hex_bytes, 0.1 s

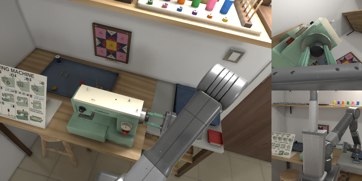R 145 687 403, -97 0 24, 13 -83 54, 35. Base. Camera 892, 9 77 63, 99 -12 0

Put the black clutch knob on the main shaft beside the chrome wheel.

7FF7FF8058077FBAB5BBB800800800
